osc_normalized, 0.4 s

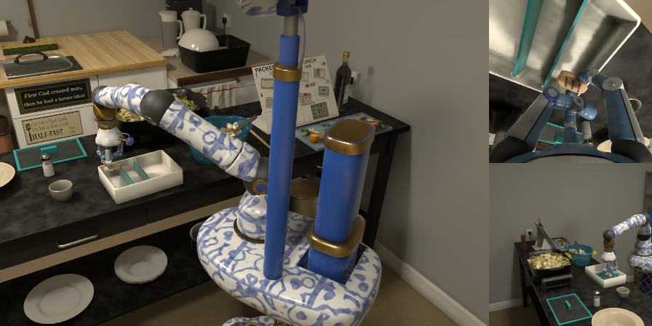R 642 10 913, 0 1 -100, 44 90 0, 34, tips 0 28 101, 21 11 149, -20 11 148. Base. Camera -414 921 1690, 44 -75 -50, -86 -51 2

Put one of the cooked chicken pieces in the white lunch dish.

[0.000, 0.001, -0.149, 0.000, 0.000, -0.007, 0.73, 0.000, 0.000, 0.000, 0.000, 0.000, 0.000, 0.000, 0.000, 0.000, 0.000, 0.000, 0.000]
